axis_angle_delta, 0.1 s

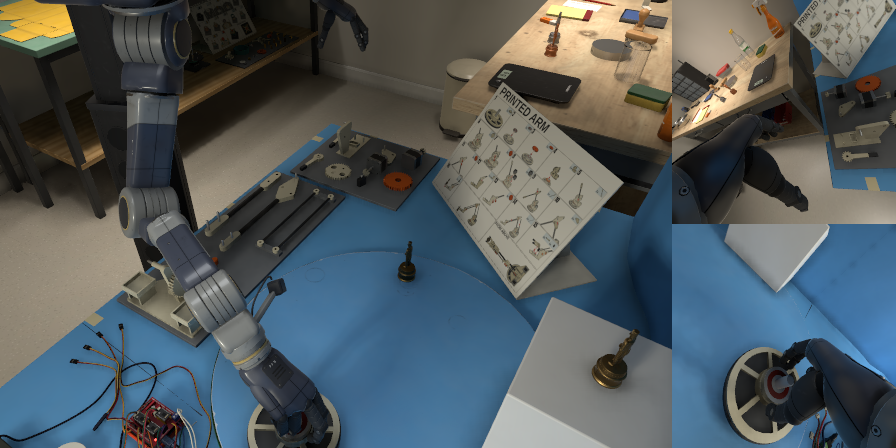R 371 -606 55, 0 -8 -100, 91 -41 3, 63, tips 15 7 124, 24 86 125, 6 85 125, -10 40 65, -21 39 59. L 317 392 252, 0 0 -100, -100 0 0, 96, tips 15 12 123, 21 -106 124, 4 -106 125, -13 -107 122, -28 -104 102. Base. Camera 500 -1022 816, -11 75 -65, 99 14 -1

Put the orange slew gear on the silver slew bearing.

right position: 0.1 0.0 2.1; rotation: 0.32 0.93 -0.19 0.1; gripper: 6.4; thumb: -0.1 0.0 0.0; index: 0.0 0.0 0.0; middle: 0.0 0.0 0.0; ring: 0.0 0.0 0.1; little: 0.0 0.0 0.1
left position: 0.0 0.0 0.0
base: 0.0 0.0 0.0
